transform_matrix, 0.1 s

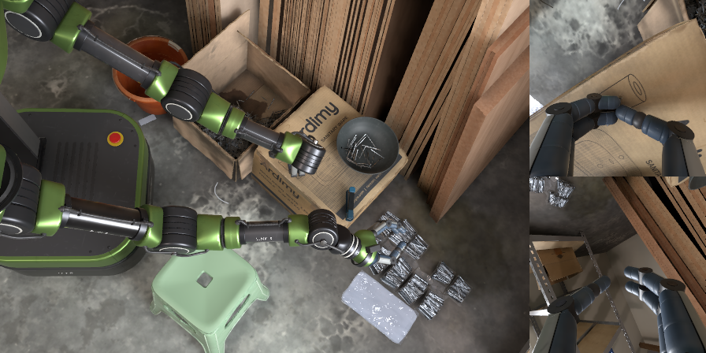R 932 -218 430, 90 30 -32, -20 93 32, 19, tips 0 -19 145, 12 17 146, -12 18 146. L 691 57 254, 0 0 -100, -14 99 0, 0, tips 0 7 128, 12 -6 130, -12 -7 130. Camera 505 -527 1678, 6 36 -93, 100 -2 6
right matrix: -0.390 -0.201 0.898 0.932 0.219 0.927 0.303 -0.218 -0.894 0.315 -0.318 0.430; gripper: 0.019; thumb: 0.000 -0.019 0.145; index: 0.012 0.017 0.146; middle: -0.012 0.018 0.146
left matrix: -0.990 -0.142 -0.001 0.691 -0.142 0.990 0.003 0.057 0.000 0.004 -1.000 0.254; gripper: 0.000; thumb: 0.000 0.007 0.128; index: 0.012 -0.006 0.130; middle: -0.012 -0.007 0.130

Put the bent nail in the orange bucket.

right matrix: -0.391 -0.201 0.898 0.932 0.219 0.927 0.303 -0.218 -0.894 0.316 -0.318 0.430
left matrix: -0.990 -0.141 -0.002 0.690 -0.141 0.990 0.003 0.057 0.002 0.004 -1.000 0.258; thumb: 0.000 0.005 0.128; index: 0.012 -0.004 0.129; middle: -0.012 -0.004 0.129
